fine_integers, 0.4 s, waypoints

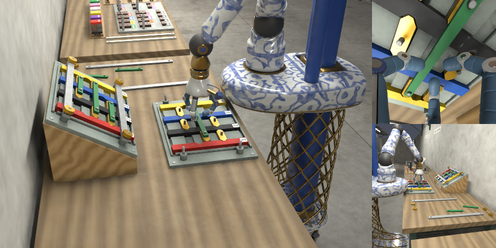R 355 204 52, 2 -3 -100, 100 2 2, 29, tips 0 -23 132, 20 11 133, -19 12 132. Base. Camera 627 1478 784, -15 -85 -51, -98 18 0
35533,20374,5153,21711,22228,-31,2929,0,-2277,13216,1957,1126,13269,-1933,1167,13247,0,0,0

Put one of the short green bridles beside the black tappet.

35497,20311,7129,21705,22235,-29,3649,0,-2664,13217,2252,1322,13269,-2320,1361,13247,1,-2,0
